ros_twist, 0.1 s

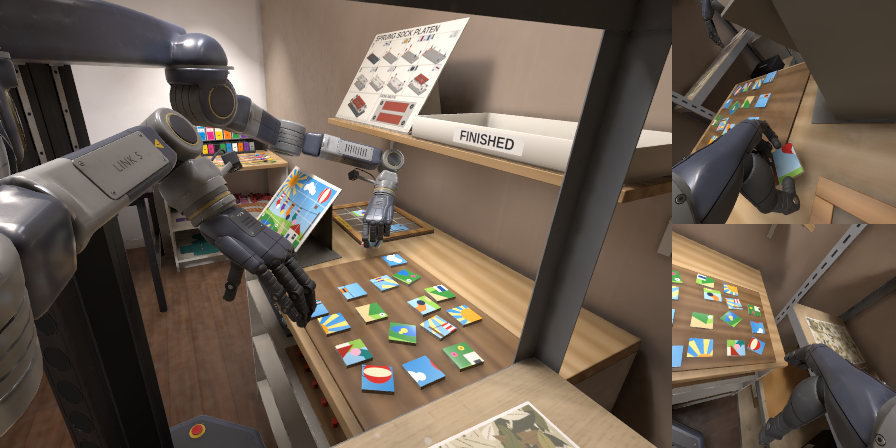R 343 -80 174, 0 0 -100, 100 0 0, 96, tips 15 -12 123, 21 106 124, 4 106 125, -13 107 122, -28 104 102. L 407 431 30, 0 0 -100, 10 100 0, 28, tips 16 -18 107, 16 -77 108, 6 -45 65, -10 -42 57, -22 -42 52. Base. Camera 535 -444 458, -23 89 -39, 97 26 1

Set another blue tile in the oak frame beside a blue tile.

right_twist: {linear: {x: 0.000, y: 0.000, z: 0.000}, angular: {x: 0.00, y: 0.00, z: 0.00}}
right_gripper: {position: 0.096}
right_thumb: {thumb_x: 0.000, thumb_y: 0.000, thumb_z: 0.000}
right_index: {index_x: 0.000, index_y: 0.000, index_z: 0.000}
right_middle: {middle_x: 0.000, middle_y: 0.000, middle_z: 0.000}
right_ring: {ring_x: 0.000, ring_y: 0.000, ring_z: 0.000}
right_little: {little_x: 0.000, little_y: 0.000, little_z: 0.000}
left_twist: {linear: {x: 0.001, y: 0.185, z: 0.000}, angular: {x: -0.01, y: 0.02, z: 1.17}}
left_gripper: {position: 0.013}
left_thumb: {thumb_x: 0.000, thumb_y: 0.000, thumb_z: 0.000}
left_index: {index_x: 0.000, index_y: 0.000, index_z: 0.000}
left_middle: {middle_x: 0.000, middle_y: 0.000, middle_z: 0.000}
left_ring: {ring_x: 0.000, ring_y: 0.000, ring_z: 0.000}
left_little: {little_x: 0.000, little_y: 0.000, little_z: 0.000}
cmd_vel: {linear: {x: 0.000, y: 0.000}, angular: {z: 0.00}}
